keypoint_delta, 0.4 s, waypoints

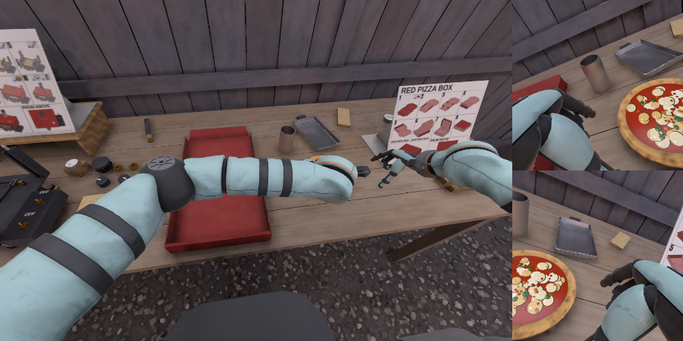R 368 439 359, -37 93 6, 16 0 99, 61, tips 12 -10 103, 13 89 103, 5 37 62. L 170 441 331, 33 93 16, 42 1 -91, 60, tips 12 11 103, 12 -87 104, 5 -37 63. Base. Head -8 44. Camera 551, 1 77 63, 100 -1 0

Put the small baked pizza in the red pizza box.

R492544529502502504501501495t500500500i500500500m500500500 L494544531501499500502500500i500498499m500500500 B500500500
